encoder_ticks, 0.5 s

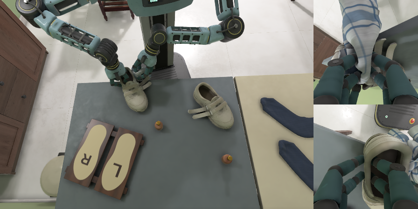R joints 101 81 -116 134 80 -78 -45, 338 -281 54, 0 0 -100, -15 99 0, 0, tips 18 -7 130, 19 8 130, -19 6 130, -19 -8 130. L joints 58 6 -87 109 -141 70 142, 326 -183 50, 23 -52 -82, 79 60 -16, 0, tips 19 5 132, 19 -9 132, -19 -4 131, -19 9 133. Torso joints 616. Base. Camera 818 -168 795, -39 4 -92, 23 97 -6
3194,2969,726,3574,2961,1162,1537,0,18,-7,130,19,8,130,-19,6,130,-19,-8,130,2703,2114,1053,3290,447,2846,3663,0,19,5,132,19,-9,132,-19,-4,131,-19,9,133,616,0,0,2048

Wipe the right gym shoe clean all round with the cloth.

3191,2968,724,3573,2959,1169,1537,0,18,17,115,19,-28,104,-19,-28,104,-19,28,103,2690,2105,1045,3311,423,2867,3684,0,19,-25,112,19,32,101,-19,32,102,-19,-32,101,615,0,0,2048
